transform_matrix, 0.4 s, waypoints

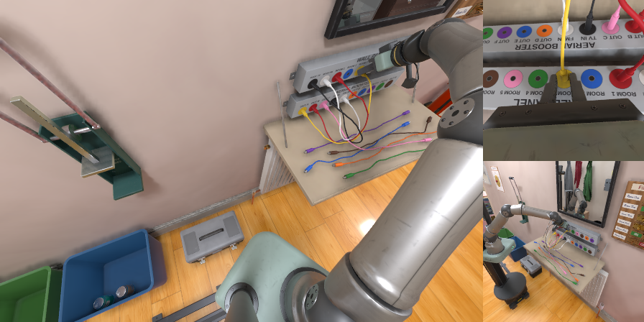R 755 197 1087, 40 51 -76, -84 53 -9, 21. Camera -12 190 1476, 42 31 -85, 59 -81 0
matrix: -0.360 -0.843 0.399 0.755 -0.676 0.531 0.511 0.197 -0.643 -0.086 -0.761 1.087; gripper: 0.021

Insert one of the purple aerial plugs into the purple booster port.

matrix: -0.440 -0.762 0.476 0.768 -0.605 0.643 0.470 0.172 -0.664 -0.081 -0.744 1.104
